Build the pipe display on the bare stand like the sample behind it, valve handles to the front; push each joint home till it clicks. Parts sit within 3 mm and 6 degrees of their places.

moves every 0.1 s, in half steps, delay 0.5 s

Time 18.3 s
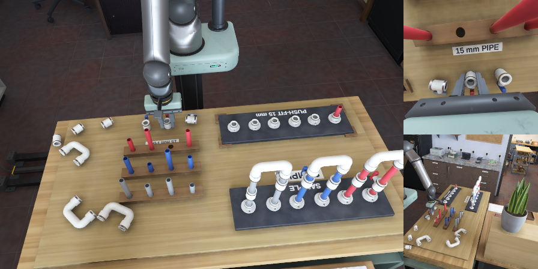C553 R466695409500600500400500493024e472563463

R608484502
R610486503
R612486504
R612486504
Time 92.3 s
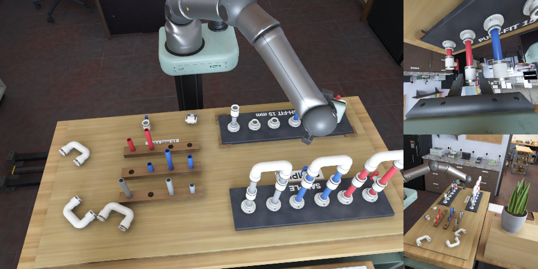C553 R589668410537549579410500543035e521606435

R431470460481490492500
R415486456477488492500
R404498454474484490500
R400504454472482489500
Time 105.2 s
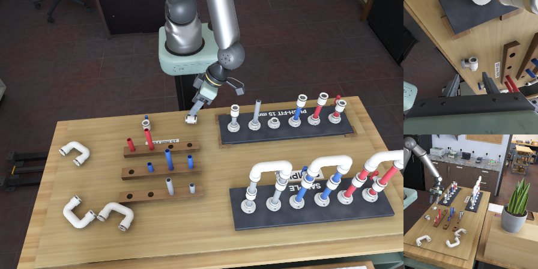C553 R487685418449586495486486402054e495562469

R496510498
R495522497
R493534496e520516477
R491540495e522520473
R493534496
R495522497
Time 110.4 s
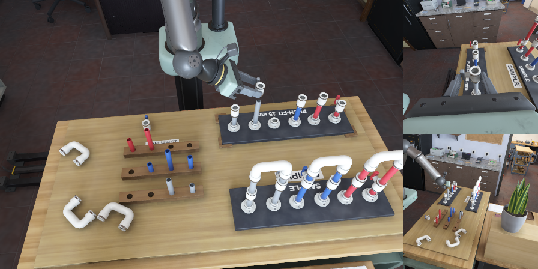C553 R537656408584552513516500401045e472564462

hold
hold
R497504501501498498500
R497508501
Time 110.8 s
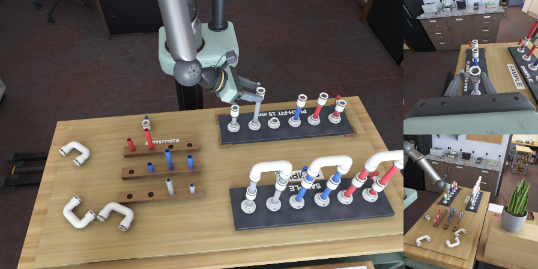C553 R538660408585551513516500401045e471565461

R498516499
R500522500
R500528500499500502500
R500534500500500504500
R500540500502500505500
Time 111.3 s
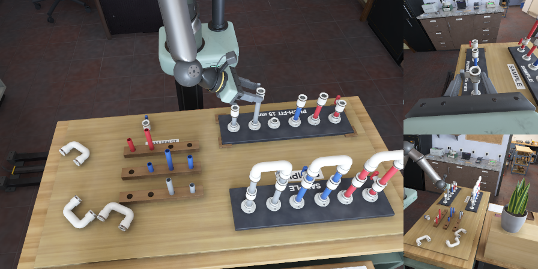C553 R537660408585550514516500401045e471565460

R500542500502500508500
R500536500503500511500
hold
R498528499
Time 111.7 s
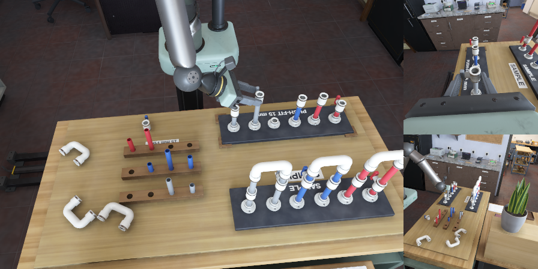C553 R537664408586550514517499401045e470567456

hold
R498524499
R500510500500502504500
R500496500498502499500
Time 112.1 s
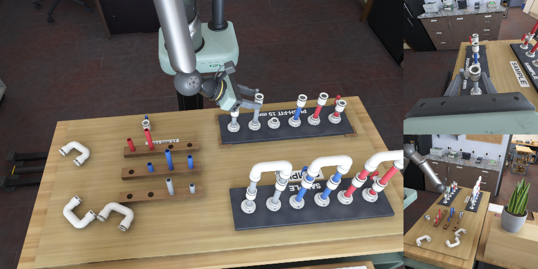C553 R538667408586550515517501401046e470569454

R500492500
R500492500498500499500
hold
hold
R500492500499500497511
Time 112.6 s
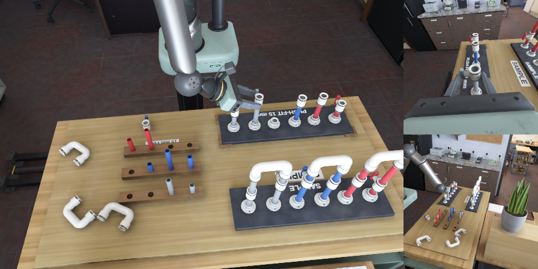C553 R538667408586550515516501401045e470569455

hold
hold
hold
R496498500
R494486499
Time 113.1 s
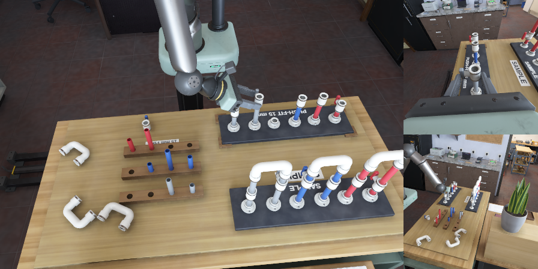C553 R538667408585550514516501401045e470568456

R485472494499500502500
R472462489499500506500
R457464479498500512474
R445474468497500521500
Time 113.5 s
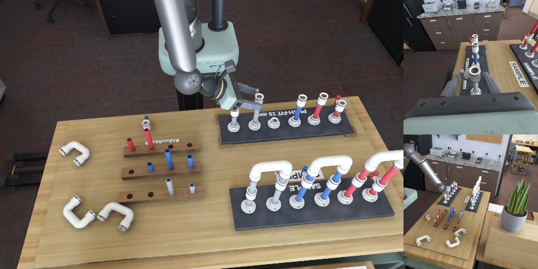C553 R538666408586549514516500401056e470568456

R436490458498502529500
R430502453498502533500
R428508449496502537500
R427510446495502538500
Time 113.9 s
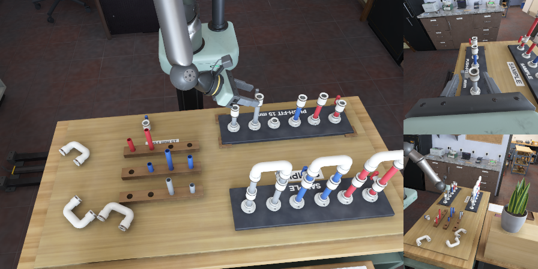C553 R533659406584552514516500401051e470564462

R426510448494502536500
R426510448494502536500
R424510447495502538500
R427508446495502538500
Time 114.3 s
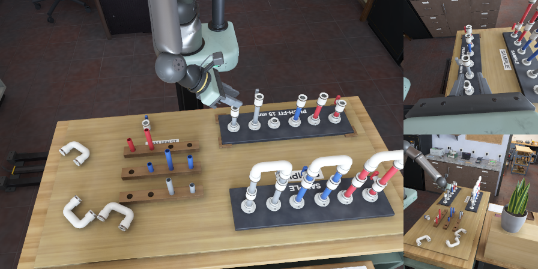C553 R518658397570570512515502401030e471564463

R424508447494504536500e519514478
R424508447494504536500
R428508449493502537500
R429508450494502536500
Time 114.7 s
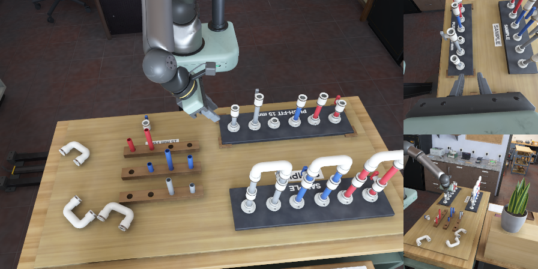C553 R501660386549587508513502401030e472565460

R437510456494502531500
R452516467496502523500
R470516479499502515500
R485514490498502508500
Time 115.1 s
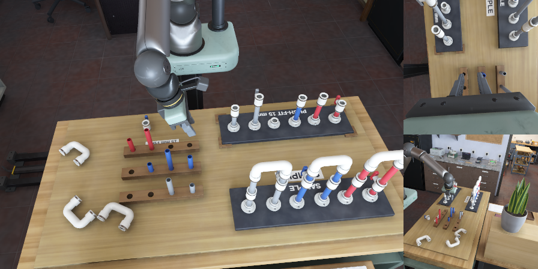C553 R485661374523597504510502401030e476569454

R495510497498500504500
hold
hold
hold
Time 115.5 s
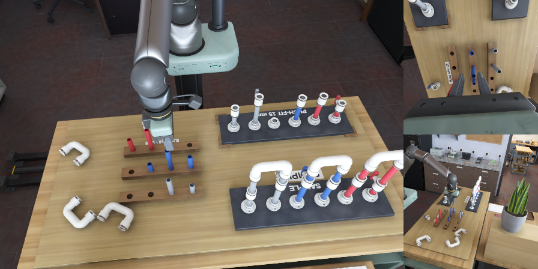C553 R472664366503600501508501400030e478573449

hold
hold
R500510500
R502522501
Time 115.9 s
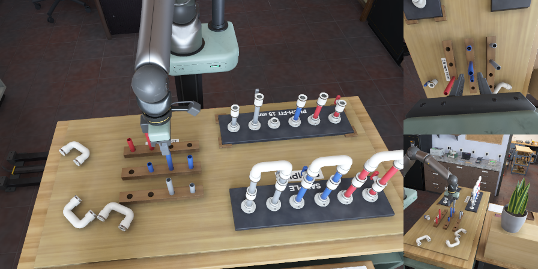C553 R471665365500600500508500400030e478573449

R503536499
R502542501
R500534500
R500522500
R500510500
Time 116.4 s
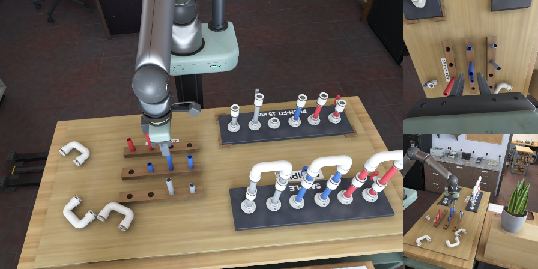C553 R471668365500600500508500400030e478574448

hold
hold
R500500500500500500470
hold
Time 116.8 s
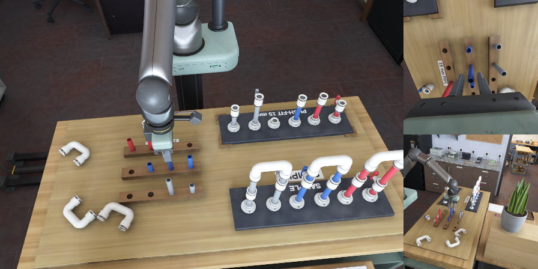C553 R471675365500600500508500400030e478576445

hold
hold
hold
hold
R500488500
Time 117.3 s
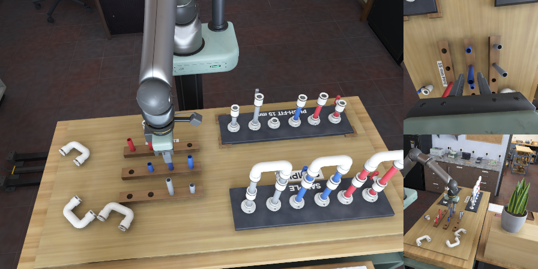C553 R471675365500600500508500400028e478576445

R500474500
R500450500500502500500
R504430502
R515416506500504500500
R528412511500506500500
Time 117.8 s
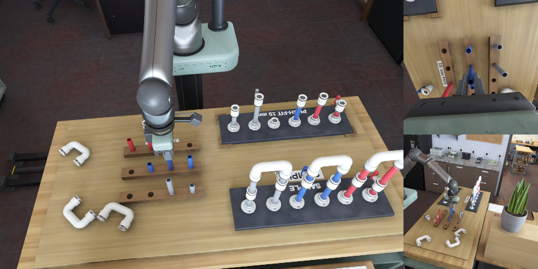C553 R471674365500600500508500400013e478576446

R548426513500510500500
R568446512500512500500
R586470509500514500500
R597486505500514500500
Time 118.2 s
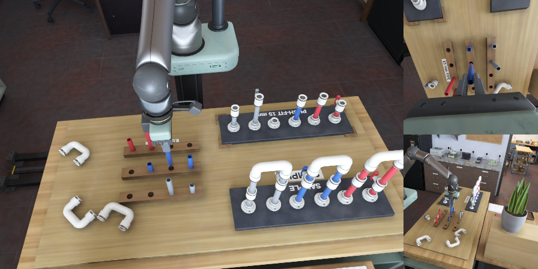C553 R473660366500600500506500400013e478571451

R603496504500514500500e546504500
R604500507500514500500
R601502516500514500500
R594502529500514500500
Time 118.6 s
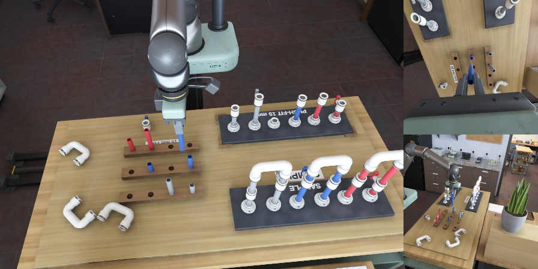C553 R487648368500600500497500400013e483568456

R588500548501514498500
R582500563501514498500
R574498573500514500500
R572500576500514500500
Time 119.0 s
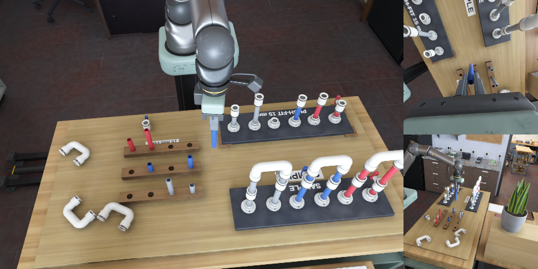C553 R509647370500600500486500401013e493569456

R571500578500514500500
R572502576500514500500
R571512571500514500500
R564526562503514499500
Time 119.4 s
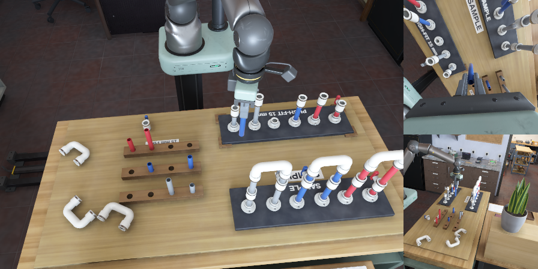C553 R528647382500600500476500403013e498565464

R556544547503512499500
R544558533500510500500
R531558519500508500500
R518548510500506500500
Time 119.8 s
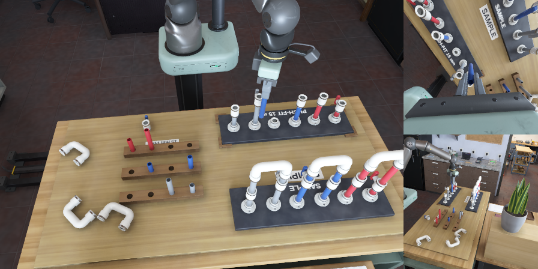C553 R544648398500600499465499406013e501562473

R507534504
R502518501
R500508500
hold
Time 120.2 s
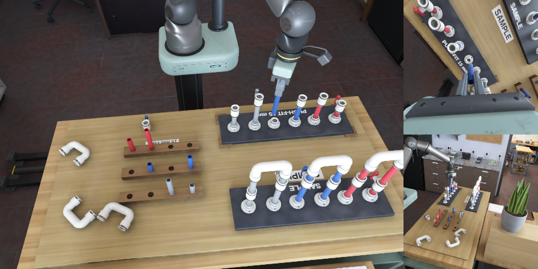C553 R554659406500600500458500409013e506563473

hold
hold
hold
R500504500
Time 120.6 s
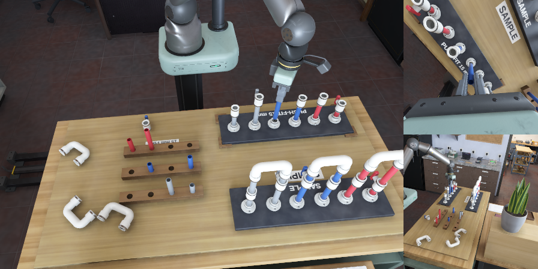C553 R555665407500600500457500410013e508564472

R500508500501500498500
R500514500
R500520500
R500528500
R500534500
R500534500
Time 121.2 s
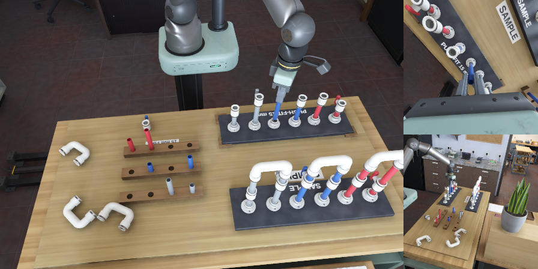C553 R555665407500600500457500410013e508565471

R500534500
R500536500500500500500
hold
hold
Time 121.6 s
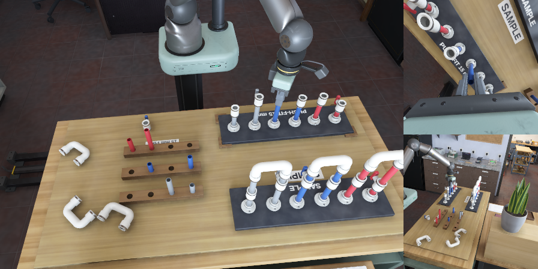C553 R555670407500600500457501410013e509566470

R499514502e508504502
R499498502
R499494502
hold
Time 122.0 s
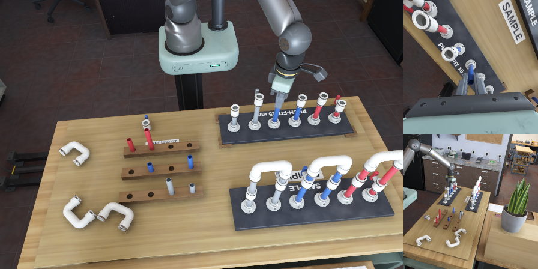C553 R555671406501600499457500410013e509566469

hold
R499492502502500501512
hold
hold
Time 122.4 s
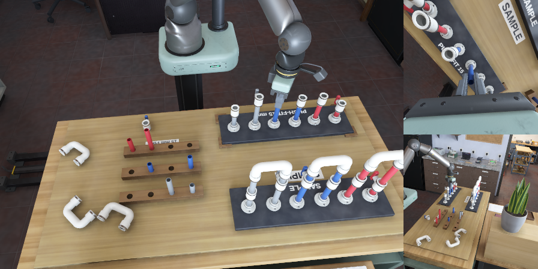C553 R555671406501600499457500410013e509566471

hold
R501496498
R500484500
R496466500500502500500
R488444500500504500500
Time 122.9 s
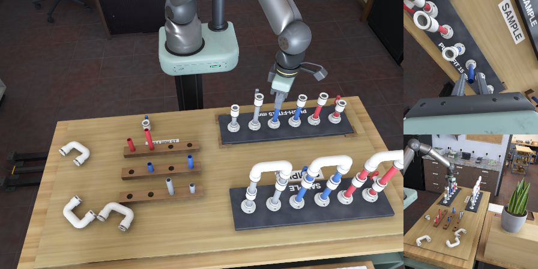C553 R554670407501600500457500410025e509565471

R470436500500510500515
R448444499500516500500
R426460498500520500500
R405478498500524500500
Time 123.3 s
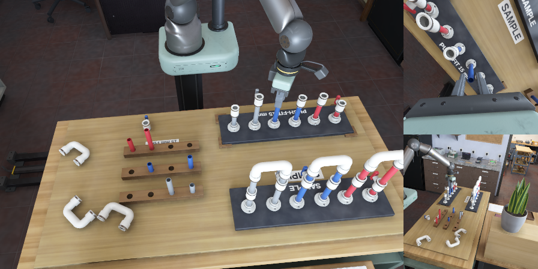C553 R554667407501600500457501410025e508564472

R395492500502526501500
R391500499502526501500
R392502498499526502500
R391500499499526502500
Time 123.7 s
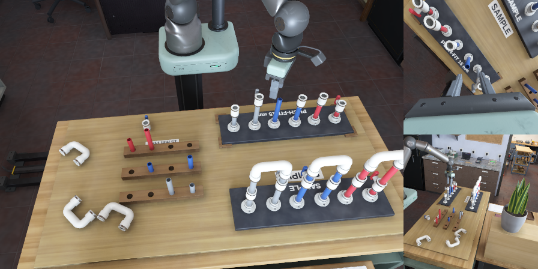C553 R546655407501600500449500414040e500560478

R391500499500526500500
R392500498500526500500
R392500498502526501500
R391500499502526501500
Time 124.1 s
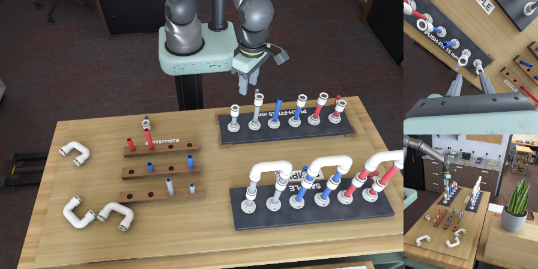C553 R523653407501600500433501426040e491556484

R391500499500526500500
R394500499499524502500
R398510499501526503500
R405526498502526501500
